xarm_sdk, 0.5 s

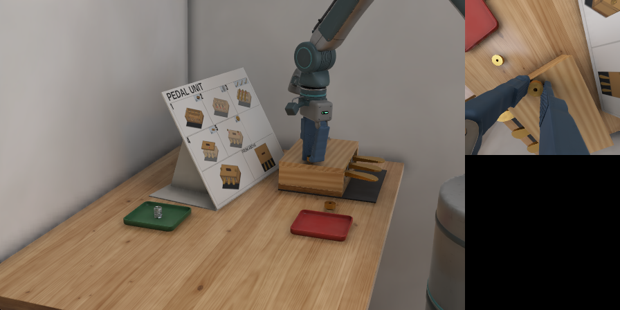R 307 501 96, 1 0 -100, 71 71 1, 24. Base. Camera -1160 123 561, 89 35 -30, 38 -93 2
arm.set_servo_cartesian([307.1, 501.2, 95.7, 179.6, 0.4, 135.0])
arm.set_gripper_position(229)
base.move(0.0, 0.0, 0.0)

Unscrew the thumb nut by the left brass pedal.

arm.set_servo_cartesian([293.0, 503.2, 96.4, 180.0, 0.3, 203.7])
arm.set_gripper_position(193)
base.move(-0.1, 0.0, 0.0)
